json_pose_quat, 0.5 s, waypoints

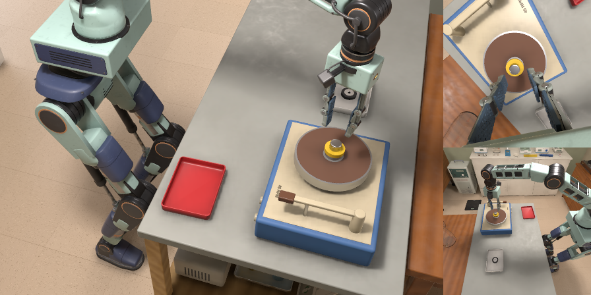R 678 -158 997, 0 0 -100, -95 31 0, 44. Base. Camera 667 -1010 1822, -19 64 -75, 95 30 1
{"arm": {"position": [0.678, -0.158, 0.997], "rotation": [0.001, 0.587, -0.810, 0.002], "gripper": 0.044}, "base": [0.000, 0.000, 0.000]}

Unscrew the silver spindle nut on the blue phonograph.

{"arm": {"position": [0.682, -0.159, 0.983], "rotation": [0.000, 0.581, -0.814, 0.002]}}
